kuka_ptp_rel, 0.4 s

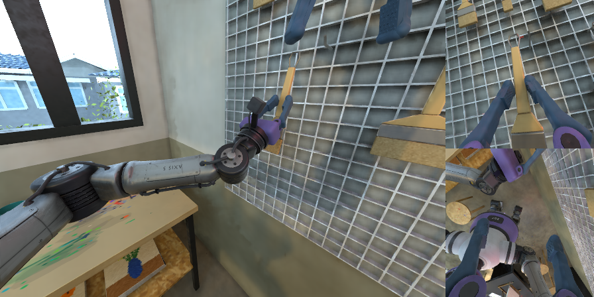R joints 170 10 -135 64 -16 114 -143, 351 -137 663, 0 0 -100, 0 -100 0, 100. L joints 91 11 -82 99 -38 -46 -68, 531 -136 569, 58 -60 55, -71 -71 -2, 19. Torso joints 225. Camera 133 2 594, 93 2 -36, 2 -100 0

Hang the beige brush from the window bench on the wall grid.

R: PTP_REL {A1 -0.08, A2 -0.17, A3 -0.03, A4 -0.52, A5 0.03, A6 0.33, A7 -0.11}
L: PTP_REL {A1 0.77, A2 -7.50, A3 2.56, A4 -4.74, A5 -0.10, A6 -5.58, A7 -0.93}
L: GRIP(0.0)
SET_torso({t1 -1.6})
